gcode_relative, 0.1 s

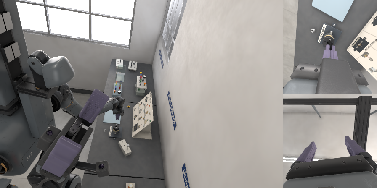R 410 -249 1189, 38 0 92, 3 100 -2, 94. L 292 696 183, 0 -1 -100, 92 40 0, 4. Base. Camera 487 -424 1398, -2 79 -62, 97 16 17

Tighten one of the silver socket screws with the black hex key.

T2 G91 G1 X0.0 Y-0.4 Z0.1 A-0.2 B0.1 C11.9 S0.0
